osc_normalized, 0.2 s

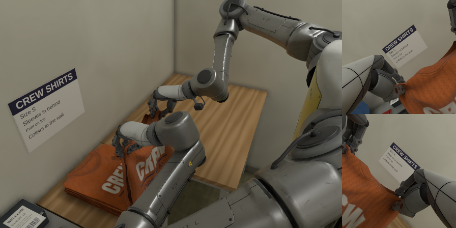R 581 -78 325, 39 2 -92, 89 26 38, 7, tips 16 38 135, 26 61 137, 5 60 137, -12 55 131. L 574 125 324, 40 2 -92, -92 -4 -40, 0, tips 17 -43 134, 26 -59 137, 3 -56 136, -11 -51 131. Base. Camera 190 588 854, 37 -74 -56, -90 -45 0

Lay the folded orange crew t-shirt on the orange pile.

[0.026, 0.001, -0.066, 0.000, 0.000, 0.000, 1.00, 0.000, 0.000, 0.000, 0.000, 0.000, 0.000, 0.000, 0.000, 0.000, 0.000, 0.000, 0.000, 0.023, 0.002, -0.062, 0.000, 0.000, 0.000, 1.00, 0.000, 0.000, 0.000, 0.000, 0.000, 0.000, 0.000, 0.000, 0.000, 0.000, 0.000, 0.000, 0.000, 0.000, 0.000]
